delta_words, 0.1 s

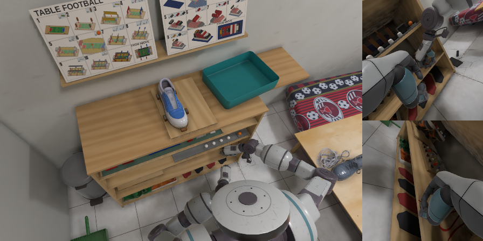R 345 1592 723, -6 98 19, -99 -8 13, 0, tips 24 50 132, 28 66 134, 9 54 83. L 291 1491 526, 3 97 25, -14 26 -96, 4, tips 24 -41 133, 27 -75 135, 9 -54 93. Base. Camera 1826, 0 84 54, 100 0 0

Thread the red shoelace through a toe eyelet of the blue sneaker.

R right 2 down 8 near 3 tipaway 0 open 1t502509496i502491497m500501497 L down 1 tipaway 0 open 1t500500500i500500500m500500500 B500500500
